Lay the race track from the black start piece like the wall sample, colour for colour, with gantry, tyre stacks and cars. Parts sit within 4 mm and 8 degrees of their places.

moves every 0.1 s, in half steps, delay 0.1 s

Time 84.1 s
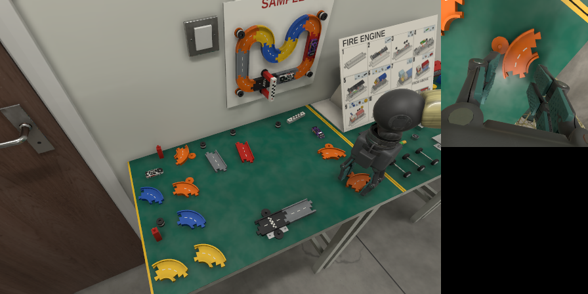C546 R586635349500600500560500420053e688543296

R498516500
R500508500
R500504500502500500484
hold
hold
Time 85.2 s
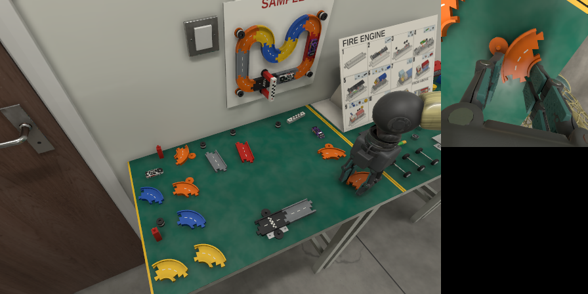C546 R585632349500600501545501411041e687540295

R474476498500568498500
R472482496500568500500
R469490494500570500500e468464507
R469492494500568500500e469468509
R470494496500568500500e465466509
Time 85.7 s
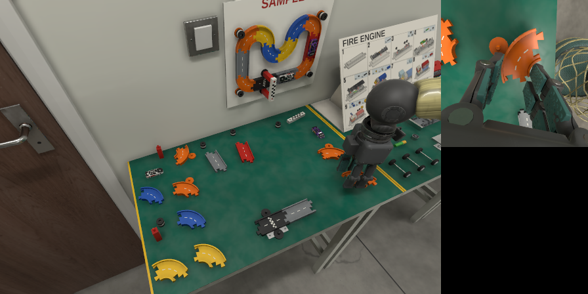C546 R578627348500600500483500401041e678530297

R470496496500568500500e464464507
R471498494500570500500e462464505
R472498496500570500500e460462503
R470498496500570500500e458462503
R470500496500570500500e456462503
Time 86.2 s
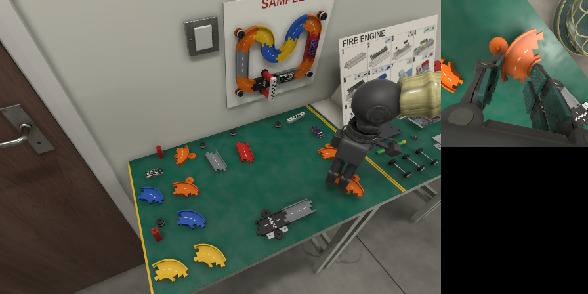C546 R570627347500600500428500431041e667520299

R469504494500568500500e452460504
R467504495500568500500e450460504
R467510495500568500500e446462504
R468516497502566500500e442466507
R478528496502558500500e449474510
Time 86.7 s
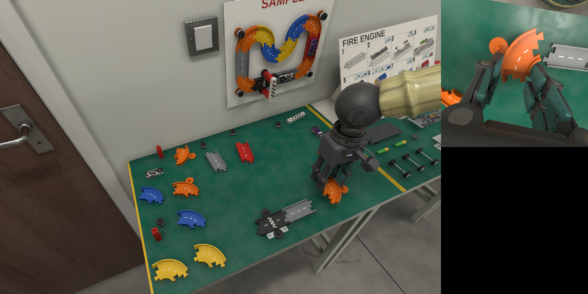C546 R562629346500600500401500488041e653509300

R488532497500544500500e459484511
R496524498500526500500e479494508
R498508500e494500502
Re500500498
hold
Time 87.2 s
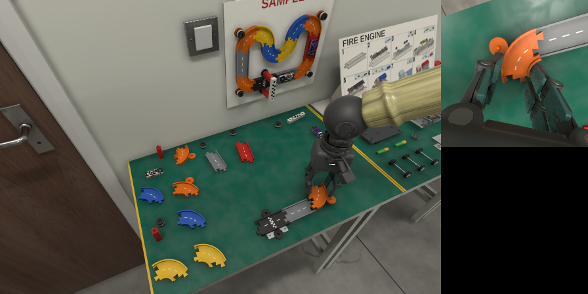C546 R559634345500600500401500516041e647507302

hold
R500504500498500502500
R500508502
R498508502
R496506500
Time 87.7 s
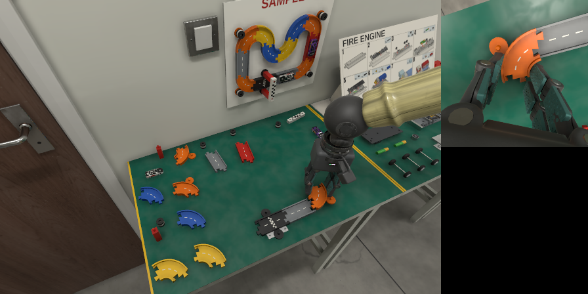C546 R559635346499600499401499516041e647508303

R498506498
R500506498
hold
R500502500
hold
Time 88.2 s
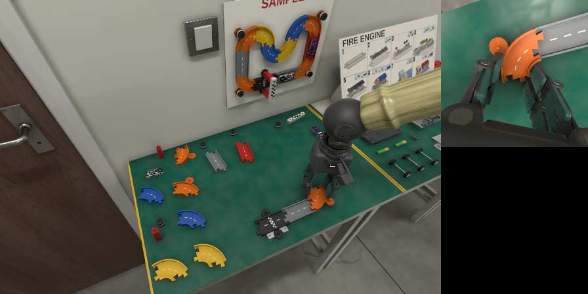C546 R559636346499600499401499516041e647509303

hold
R500504500
R500506498
R500506498
R500502500500500500510
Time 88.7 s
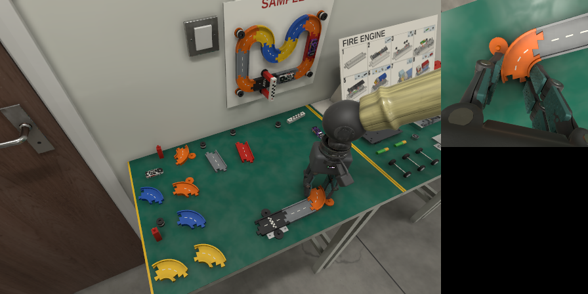C546 R559638346499600499401499516041e646509304

hold
hold
hold
R498498498
R500486498
R496470502
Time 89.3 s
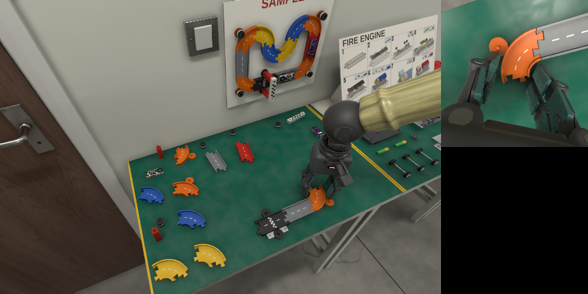C546 R559637345499600499401499516051e646508303

R483454513500496500500e504494494
R462448529500490500500e489498507
R434464553500484500500e455506534
R408486574500478500500e422516556
R394500583500474500500e409528567
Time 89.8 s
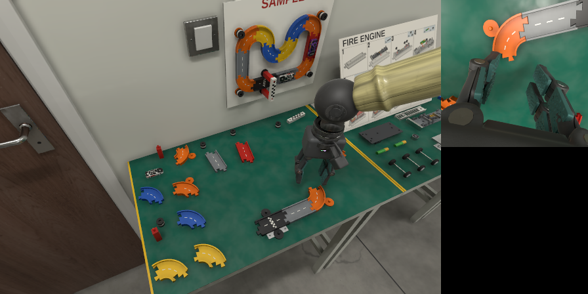C546 R549627354499600499400499507051e638509309

R394502583500474500500e409534565
R398500580502474500500e411536561
R400500578502476500500e412538555
R407504572502480502500e419538547
R423508560502484502500e431536538
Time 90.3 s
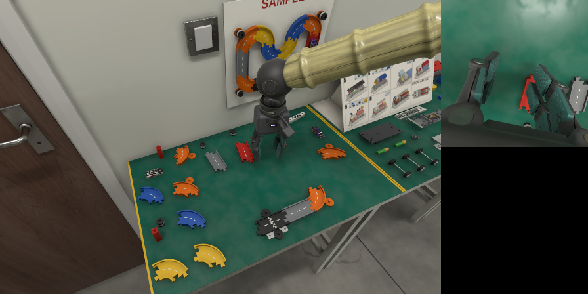C546 R522627376500600499401500484051e614519325

R449520542502488502500e450530528
R470528524502492502500e470524520
R487522511e487514511
Re496504504
hold
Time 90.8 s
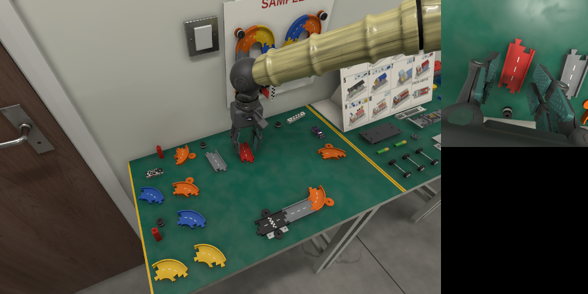C546 R512632384500600499403500476051e606524330

hold
R500514500502502500500
R498526500
R498528500
R498522500
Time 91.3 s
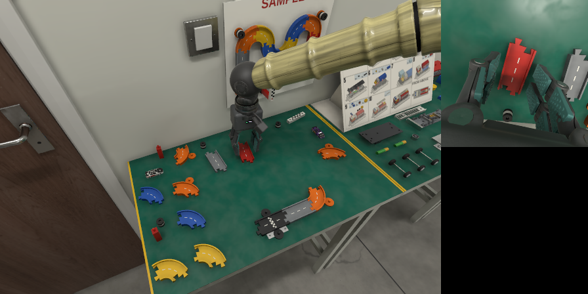C546 R512635384500600500403500477051e605525331

R500512498
R500506498500500498484
Re502506502
R500500500500500500500
hold
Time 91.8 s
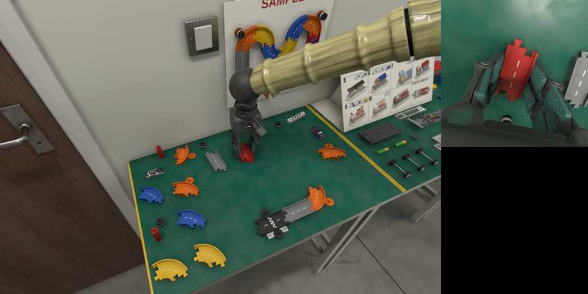C546 R511638384501600500403501477039e605526331

R500496500
R504474496
R513450491500498500500
R546446470500494500500
R576458452500490500500e587466463
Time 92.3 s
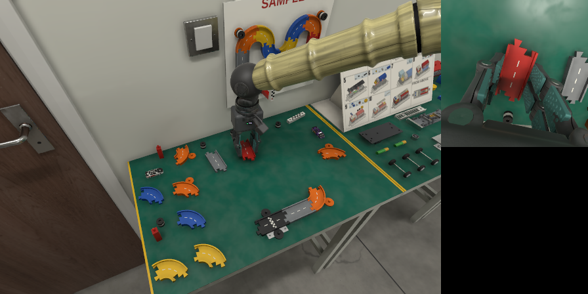C546 R514631382500600500403500476040e610521327

R597478438500488500500e607476461
R607492433498488500500e611482459
R607500431498488500500e609488455
R603500434498488498500e605494454
R592508443498490498500
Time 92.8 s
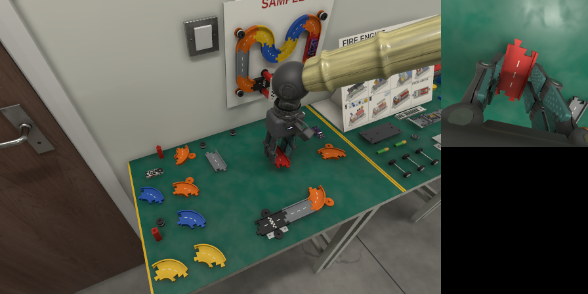C546 R540627365499600501406500466040e639516315

R572520452498494498500
R546534470498496498500
R523538484e516516505
R508526495
hold
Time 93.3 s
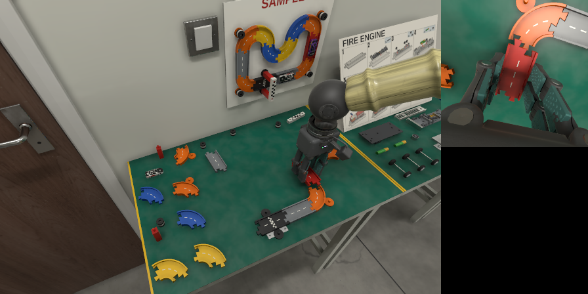C546 R554634357500600500408500461040e649519312

hold
hold
R500506500500498500500
R500510500
R500508498
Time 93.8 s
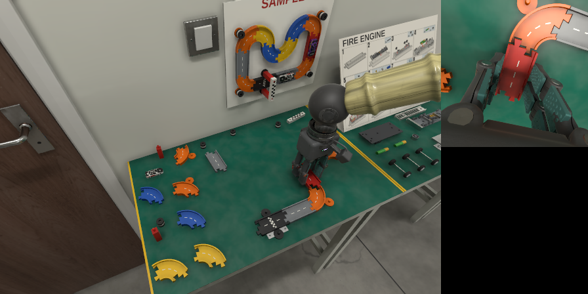C546 R554635356500600500408500461040e649519312

R500506498
R500506498
R500506500
R498504500
hold
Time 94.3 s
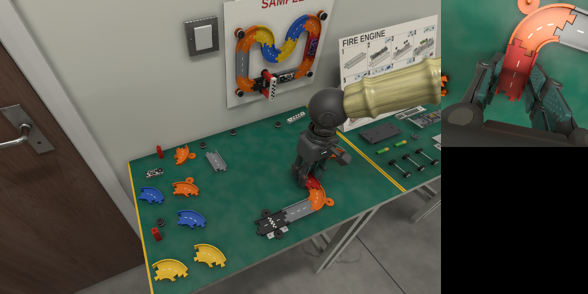C546 R554637356500600500408500461040e648519313

hold
hold
R500504500
R500508500500500498500
hold
R498502500500500500510
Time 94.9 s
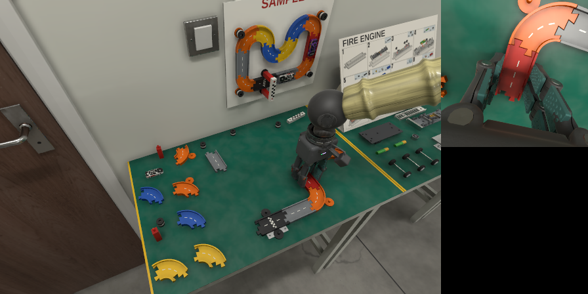C546 R554638356501600500408501461040e648519313

R500502500498500500509
hold
hold
R498496498
R498482500
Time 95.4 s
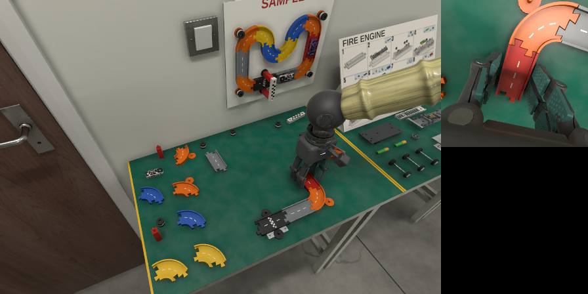C546 R554638356501600499408500461049e648520313

R500468502500496500500
R511458511500478500500e527504488
R522460524500456500504e541520491
R531474536500442500500e542532499
R531488540500436500500e540538503
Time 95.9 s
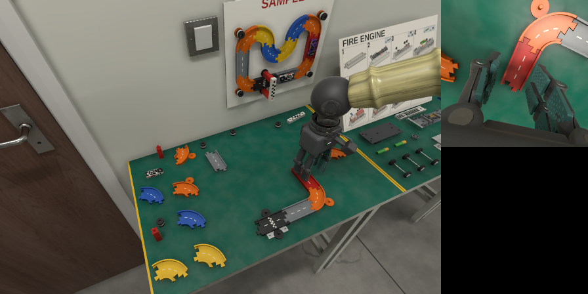C546 R557629360501600500419500441053e655522311

R531498540500434500500e537538505
R533500539500434502500e535538505
R533500537500434502500e534536503
R531500538500434500500e528534504
R533502539500434500500e526536504
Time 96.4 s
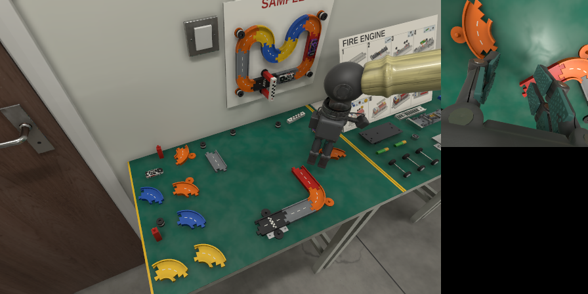C546 R566629370500600500467500405053e664533312

R536504543500436500500e524534504
R529512536502448500500e518530505
R520520524502464500500
R509516511500480500500
hold
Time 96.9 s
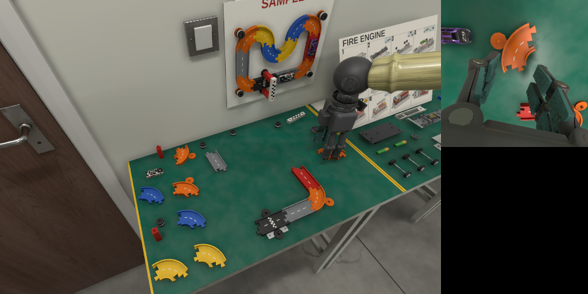C546 R574632379500600500513500401053e668540313

R500500500
hold
hold
R500512498502502500500
R500522498
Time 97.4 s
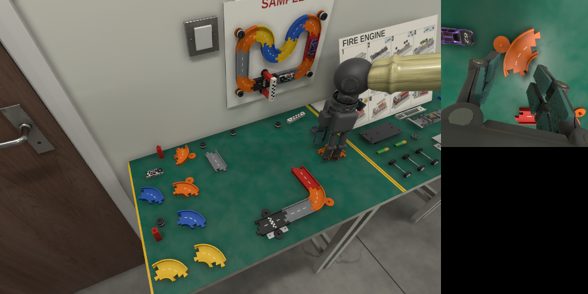C546 R574633379500600500514500401053e668540313

R500524500
R498520500
R498512500
R500504500500500500484
R500500500
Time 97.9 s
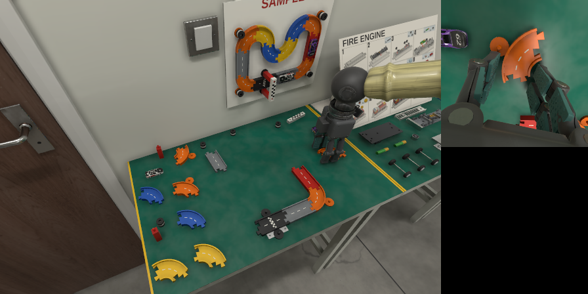C546 R574637379500600500514500401052e668541315

hold
hold
R498496498
R494474498500502500500
R482454495500506500500e492482497
R447450488500514498500e467472509
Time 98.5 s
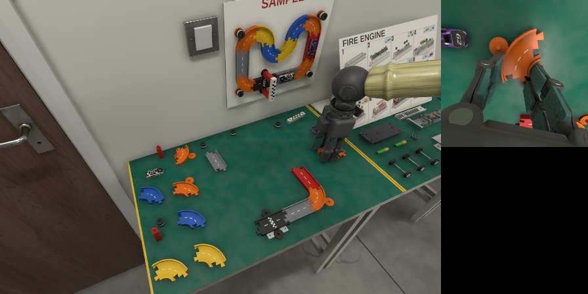C546 R573634379500600500512500401041e667539314

R412464481500520498500e436464523
R390482477500524500500e416462531
R388496475500526500500e412468533
R400506476500524502500e418478531
R418514480500518502500e432488525
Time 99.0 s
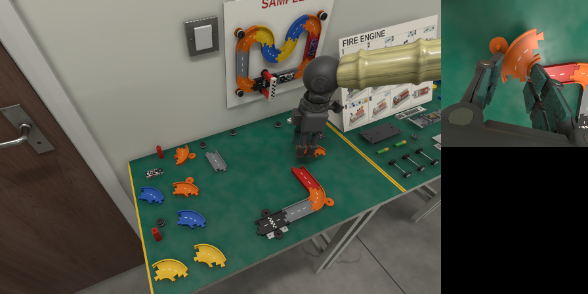C546 R549628374501600500492500400041e646530322

R445524486500512502500
R473532494
R492524499
hold
hold
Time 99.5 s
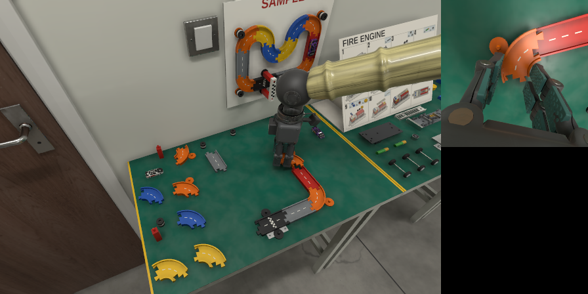C546 R539634372500600500485500401041e639531325

R500498498500502500500
R500500500
R500500500500500500500
hold
R498504498
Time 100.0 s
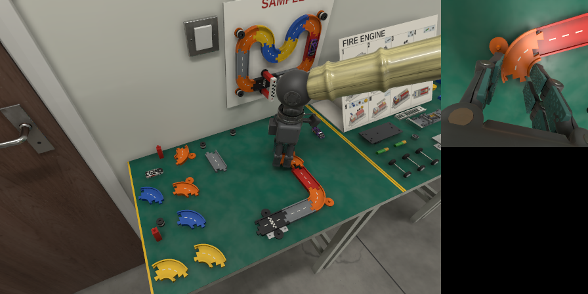C546 R539634372500600500484500401041e639530325

R498508498498498498500
R498510498
R500508500
R500506500
R500504500
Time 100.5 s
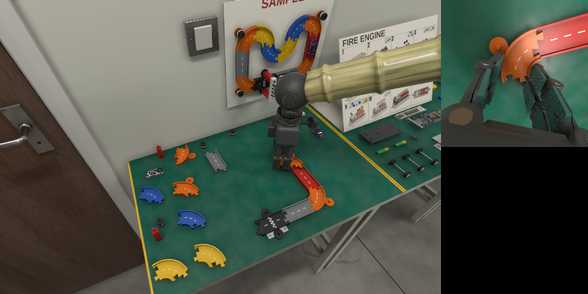C546 R539636372501600499485499401041e638531326

hold
R500502498
hold
R500500500
hold
R500502500
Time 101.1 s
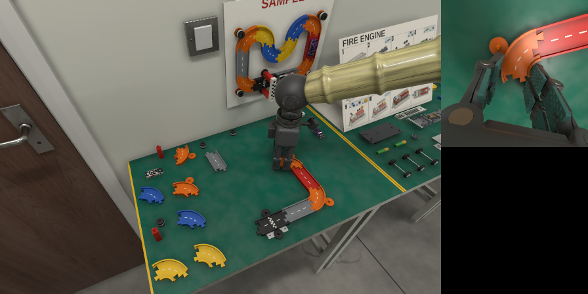C546 R539636372501600499485499401041e638531326

R500506498
R500506498
R500502500500500500510
hold
hold
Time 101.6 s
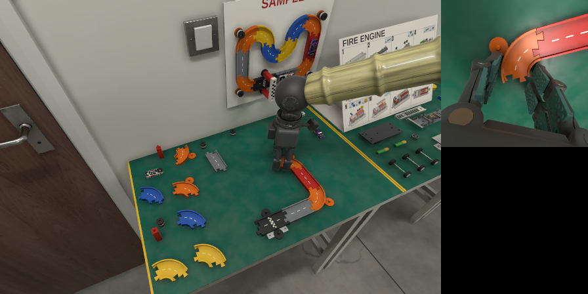C546 R539637372501600499485499401051e638532326

hold
hold
R500486500e504500500
R496470498e504494496
R477454494e489482493
R451450488e466476497
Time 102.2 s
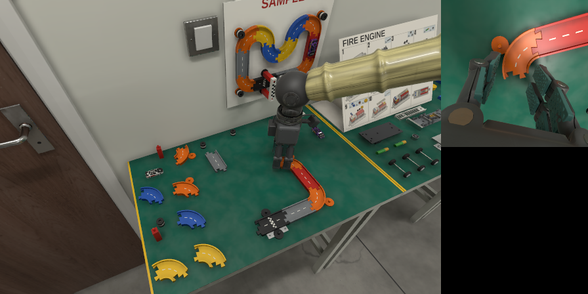C546 R537632371500600499485499401051e638530325

R414464479500502500500e433476509
R385484471e403482520
R373498466500502500500e389488521
R367500466500504500500e383492517
R369500466e385494513
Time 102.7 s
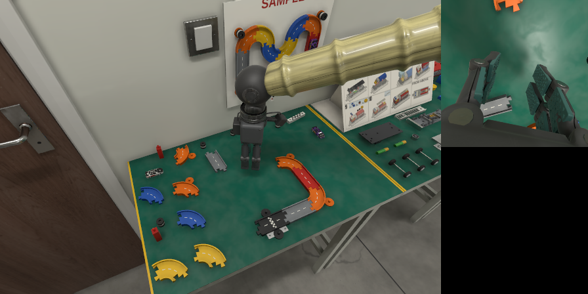C546 R508627364501600499483499401051e613525329

R369500466502504502500e385498511
R371500466e388502505
R371500466500502502500e384506501
R371500466500504502500e383510497
R369500468e383514493
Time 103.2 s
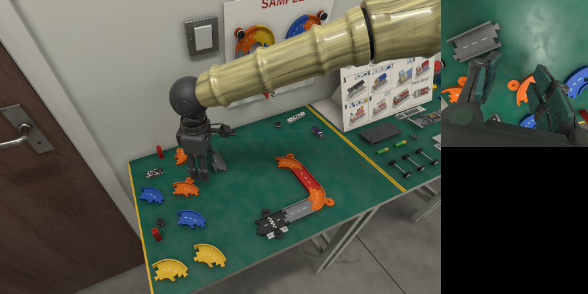C546 R473627355501600499480499402051e581526331

R373500468502502502500e387518487
R375500468502502502500e388520483
R387502471e400522482
R406508477500502502500e417524485
R437520485e441524491
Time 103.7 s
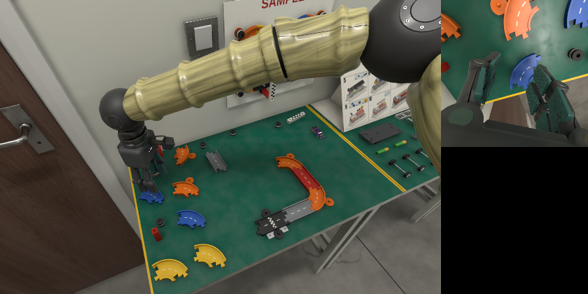C546 R442628348501600500478500402051e553532327

R465530493e464522499
R486522497e484514501
R496508500e496504500
Re502498500
hold
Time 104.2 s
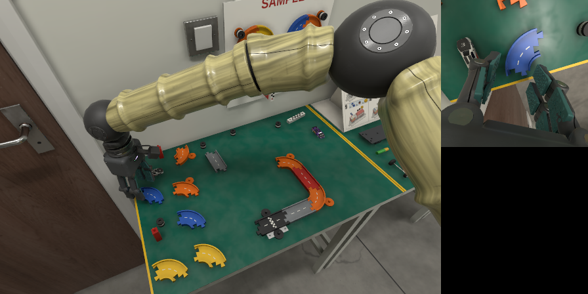C546 R437632347500600500478500402051e548535326

hold
hold
R502512496500502500500
R502524494502504498500
R500526496
R498520498500500500500
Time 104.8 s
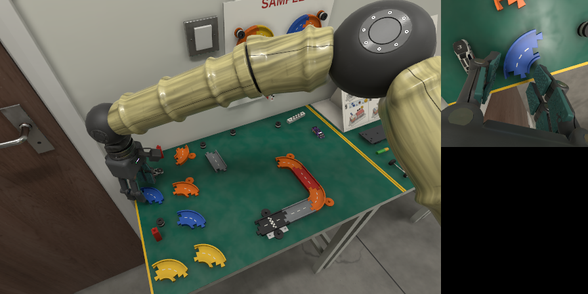C546 R437635346501600501476501403051e547535326

R500512498
R502506498500500500486
hold
hold
hold
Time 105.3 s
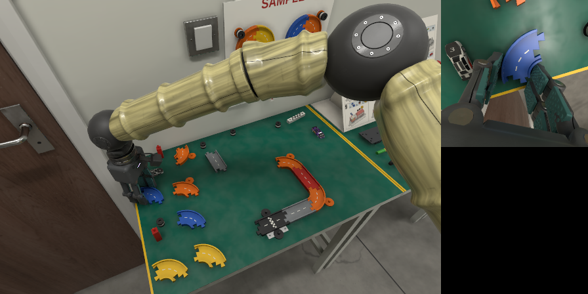C546 R437638346501600500476501403041e546536326

R500496500
R504472502500494500500e514496505
R518448503500486500500
R557444510500472500500
R593456515498456500500e602474522
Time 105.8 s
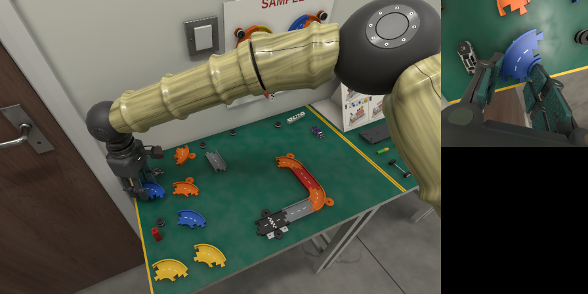C546 R442629347500600501488501401041e554532327

R620476519498446500500e625490534
R630492522498440500500e631502534
R630498520498434498500e633510530
R630500520498430498500e632516526
R630502520500428498500e632520520
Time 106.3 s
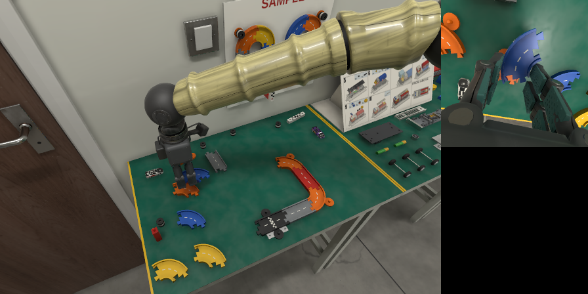C546 R475626351500600500543501410041e589532335

R630502520500428498500e633524511
R628502520498430498500e631526504
R628500520498432498500e632530498
R630500520500436498500e632530490
R626502520500440500500e625528482
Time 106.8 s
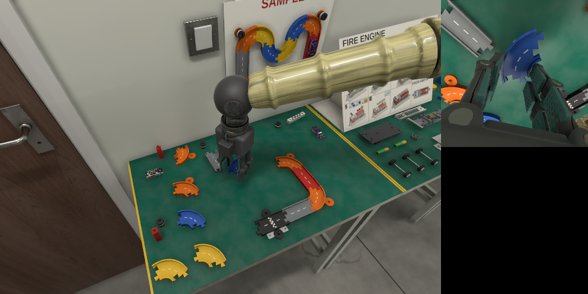C546 R510626356500600501588501453041e625539335

R612510517498450498500e609530481
R589522513498462498500e583532485
R557536510500474498500e550530494
R528542504500484498500e522526502
R508528501
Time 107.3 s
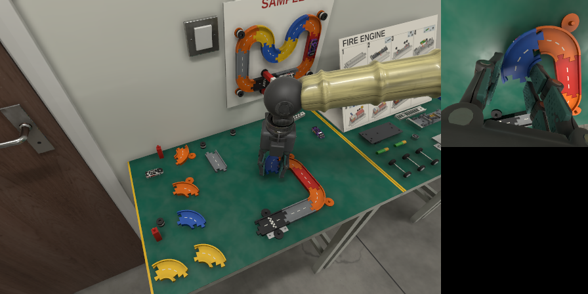C546 R530633359500600500599500484041e644547332

hold
hold
R500500500
hold
R500502500
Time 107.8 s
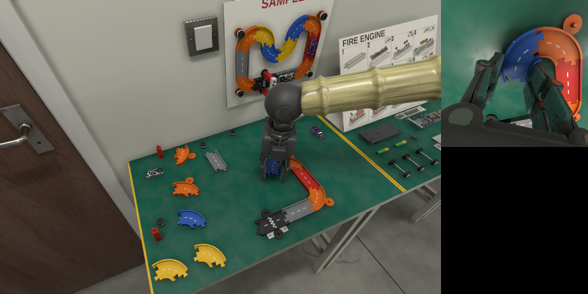C546 R531634359500600500599500484041e644548332

R500506498
R502510498502500500500
R502510500
R502506500
R500506500
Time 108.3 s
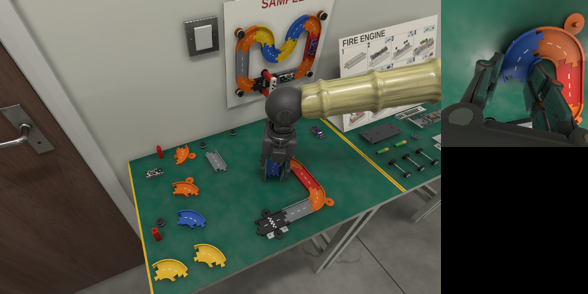C546 R531636359500600501599500484041e644548332

hold
R498502498
hold
hold
R500500500
R500502500
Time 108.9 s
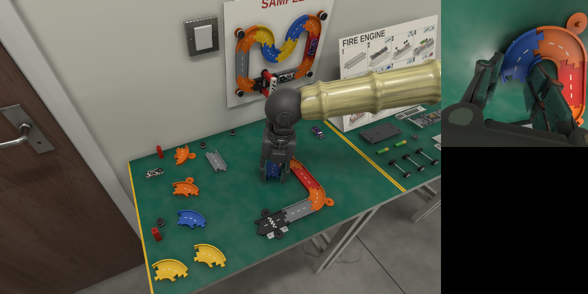C546 R531637359500600501599500484041e644548332

R500506500
R500506500
R500504500
R500500500500500500510
hold
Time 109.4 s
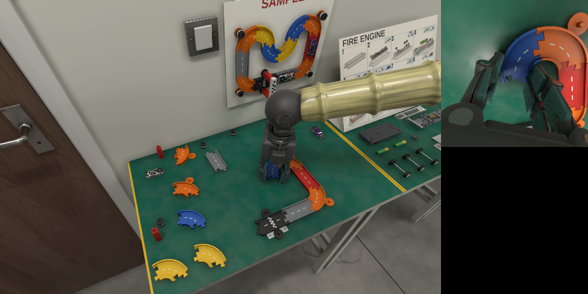C546 R531638359500600501599500484045e644549332

hold
hold
R498492498
R498476500
R493460491500494500500
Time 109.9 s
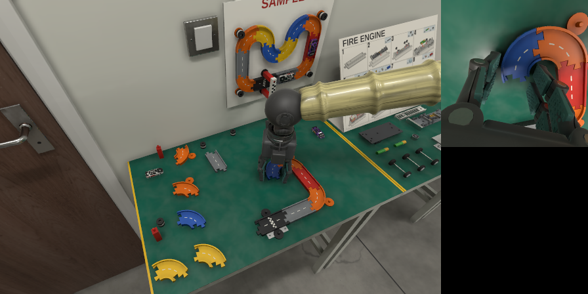C546 R531636359500600501599500484051e644547332

R482450473500484500500e496482494
R464456447500470500500e482484501
R444476420500454500500e461486509
R432492403500444500500e445488514
R427498393498436500500e435494519
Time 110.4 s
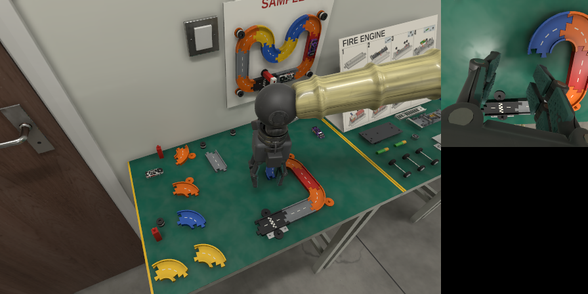C546 R520627343500600501599500517051e636543333

R429500395498434500500e429494520
R429502395498432500500e423498520
R427500395498432500500e417502521
R430500399498436500500e413502519
R434502405498444500500e413502515
